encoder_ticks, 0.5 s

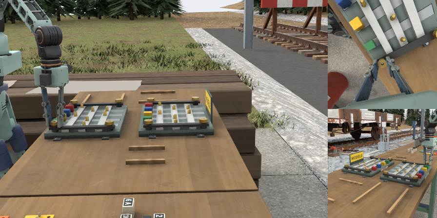R joints 62 61 15 67 -16 55 -120, 394 -510 61, -2 0 -100, 97 -26 -2, 28. Torso joints 441. Base. Camera 742 -1950 439, 1 97 -24, 100 -2 -2
2754,2742,2213,2810,1861,2669,681,28,441,0,0,2048

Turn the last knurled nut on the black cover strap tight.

2661,2729,2043,2814,2039,2651,1368,19,441,0,0,2048
